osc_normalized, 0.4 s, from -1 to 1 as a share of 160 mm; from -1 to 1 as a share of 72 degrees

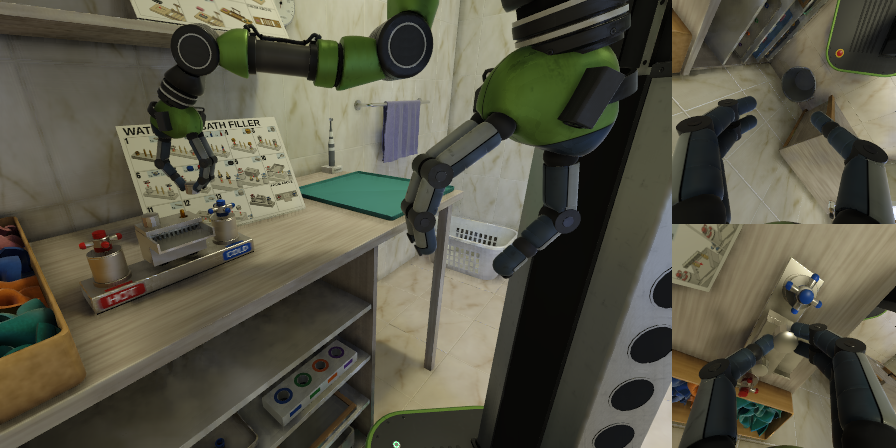R 576 -174 169, -5 -1 -100, -99 16 4, 17, tips 0 -18 144, 12 16 146, -12 16 146. L 210 221 202, 38 0 -93, -93 0 -38, 60, tips 0 39 145, 12 -38 146, -12 -38 146. Base. Camera 325 449 314, -4 -93 -36, -100 5 -2

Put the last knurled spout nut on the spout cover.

[0.048, 0.076, -0.092, 0.001, 0.003, 0.028, 0.96, 0.000, 0.000, 0.000, 0.000, 0.000, 0.000, 0.000, 0.000, 0.000, 0.002, 0.002, -0.001, 0.000, 0.000, 0.000, 0.04, 0.000, 0.000, 0.000, 0.000, 0.000, 0.000, 0.000, 0.000, 0.000, 0.000, 0.000, 0.000]
